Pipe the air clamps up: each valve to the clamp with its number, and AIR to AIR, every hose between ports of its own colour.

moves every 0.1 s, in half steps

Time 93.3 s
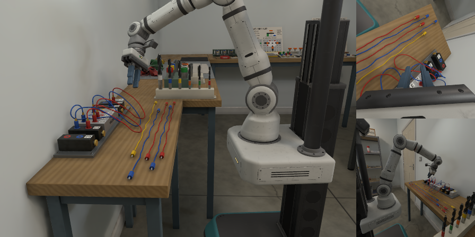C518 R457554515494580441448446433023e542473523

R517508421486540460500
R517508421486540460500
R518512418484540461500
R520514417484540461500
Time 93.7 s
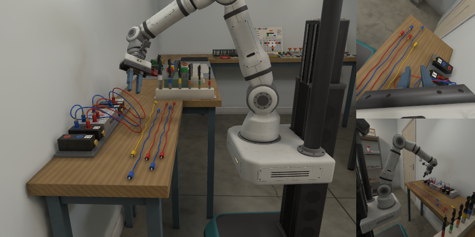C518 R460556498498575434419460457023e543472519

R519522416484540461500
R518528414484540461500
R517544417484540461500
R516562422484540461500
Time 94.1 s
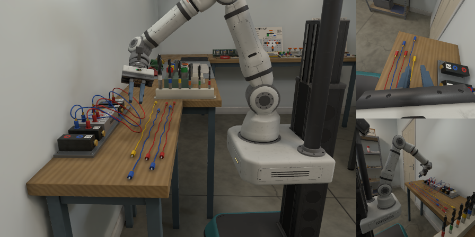C518 R464562481499568427403483486023e542472515

R510580437487532466500
R504588454493520479500
R502584471497510490500
R501566481
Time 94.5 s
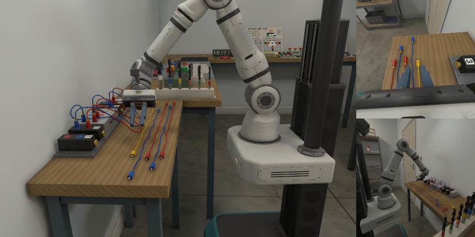C518 R466579470498564423400500503023e532476513

R501542490
R500518496
hold
hold
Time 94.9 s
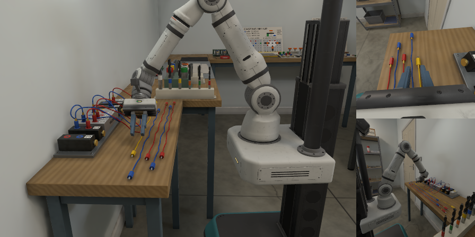C518 R466585469498564423400500503023e528478513

hold
R489520472
R479540447
R482542448
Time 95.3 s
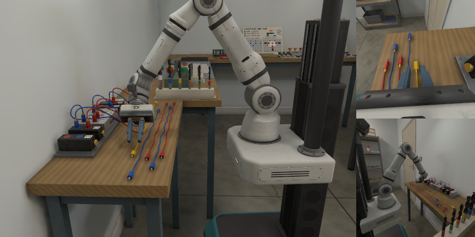C518 R463590462498564423400500503023e524481510

R494528469
R501520481
R500524484
R500524491
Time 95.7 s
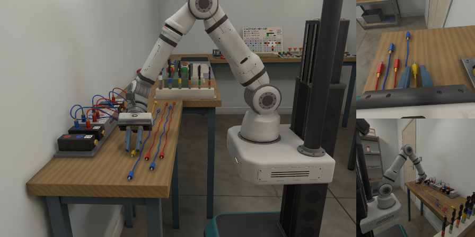C518 R463595458498564423400500503023e520484507

R501518497
R499510498
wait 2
R500504500500500500477
hold
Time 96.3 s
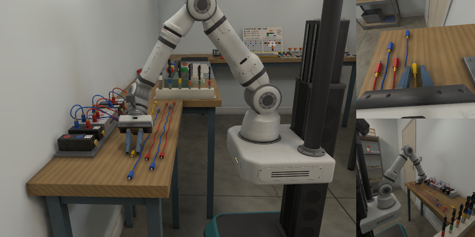C518 R463596458498564423400500503023e519485507

hold
hold
R499504498
hold
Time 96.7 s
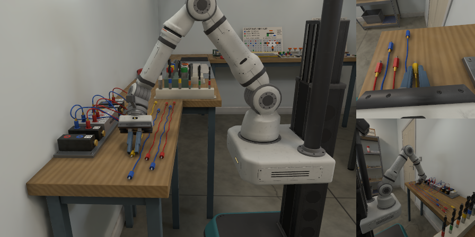C518 R463596458498563423400500503013e519485507

R500488504
R499458514
R500422528508498502500
R499398542525494507500
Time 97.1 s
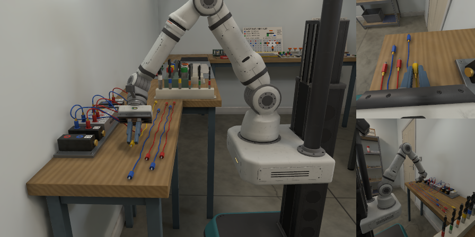C518 R463586462498566425400499502013e524481509

R491394558540488510500
R482404574549486514500
R472426589554484513500
R468444594556484514500
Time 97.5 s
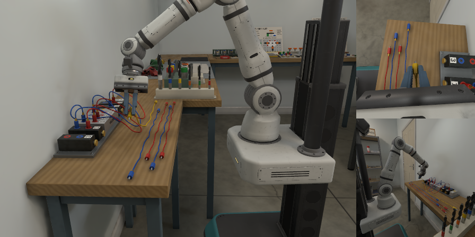C518 R459568478497588452401491490013e540473510

R464460599559484515500
R463468597557484516500
R463476597556482514500
R465480596558482513500
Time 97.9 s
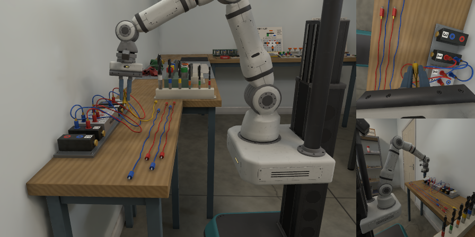C518 R451562497491599488404488474013e543472510

R463484597559484515500
R460484596557484516500
R458486600557482516500
R454488605559482515500
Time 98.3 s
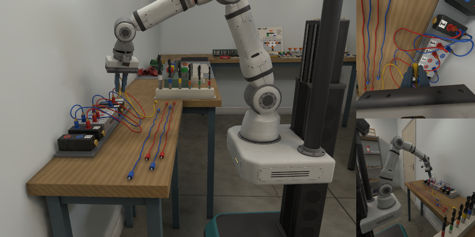C518 R443558517479594525409491459013e543472509

R447492609559484515500
R434496611556484514500
R419510597545486511500
R408532568529490507500
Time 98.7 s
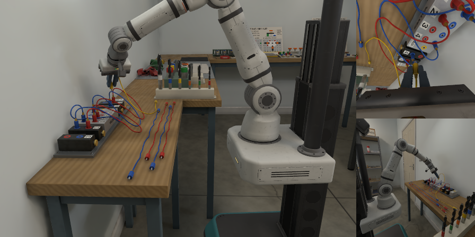C518 R429558538467578553414499448013e535475510

R413554538
R435566516505498502500
R464566505
R487558501
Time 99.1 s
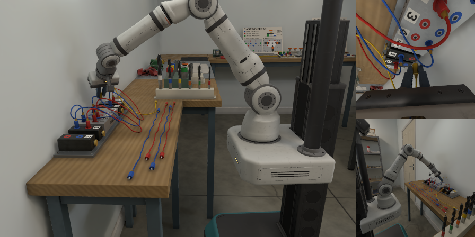C518 R417570541466576556415500447013e520483510

R497540499
hold
hold
hold
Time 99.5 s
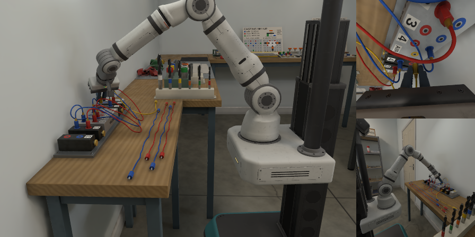C518 R417574541466576555415500447013e518485510

hold
R502514499
R502526496
R501530497
R500526500499500498500
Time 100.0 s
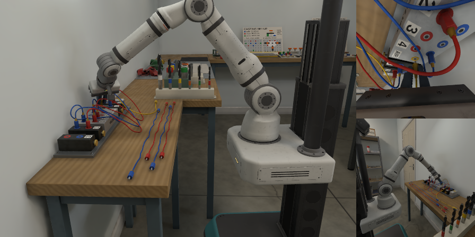C518 R418578541466576556415500447013e517486510

R500524500
R500522500499500498500
R500522500
hold
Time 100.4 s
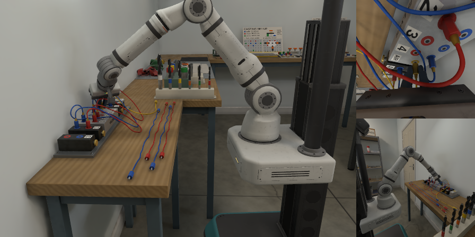C518 R418580541466575556415500447013e516487510

R501520502
hold
R501522502495500496500
R499538503492500493500
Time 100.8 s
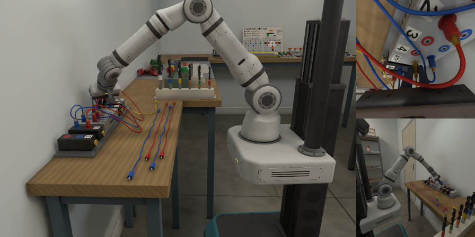C518 R418580541465575556415500447013e516487510

R498554504488502491500
R498556504
R499548503
R501526502498498497500
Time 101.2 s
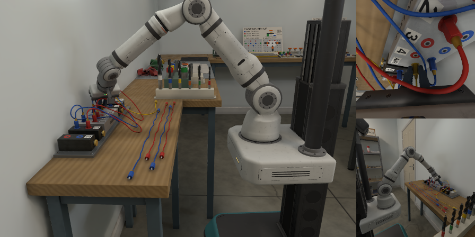C518 R417581541467577554415500448013e514488510

R500510500501500497500
R500502500502500499500
R500496500502500499500
R500494500
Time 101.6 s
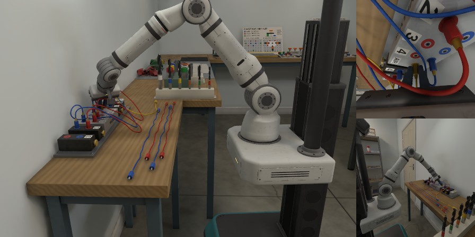C518 R417581541466576555415501447013e515488510

hold
hold
R500494500501500502510
hold
